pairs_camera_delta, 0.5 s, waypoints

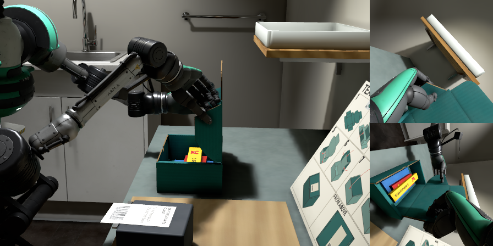R 48 -16 1054, 67 72 18, 2 -26 96, 14, tips 15 23 124, 21 50 124, 4 55 124, -12 64 121, -27 52 109. L 82 -67 1267, 79 12 -60, -61 22 -76, 0, tips 16 -39 123, 21 -53 125, 4 -53 126, -13 -53 122, -28 -57 109. Base. Camera 1245, 1 -97 -26

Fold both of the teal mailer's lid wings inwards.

R: position x=-29 y=+14 z=+20 rotation rx=-0.3 ry=+7.6 rz=-2.4 grip=-14 thumb thumb_x=+2 thumb_y=+22 thumb_z=-5 index index_x=-1 index_y=-7 index_z=-2 middle middle_x=+0 middle_y=-7 middle_z=-1 ring ring_x=+0 ring_y=-1 ring_z=+0 little little_x=-2 little_y=-3 little_z=+0 | L: position x=-32 y=+20 z=-7 rotation rx=-2.2 ry=-1.6 rz=-2.8 thumb thumb_x=+1 thumb_y=-12 thumb_z=-4 index index_x=+0 index_y=+7 index_z=-3 middle middle_x=+1 middle_y=+8 middle_z=-4 ring ring_x=+1 ring_y=+4 ring_z=-2 little little_x=+0 little_y=+1 little_z=+0 | base forward=+0 left=+0 turn_left=+0.0
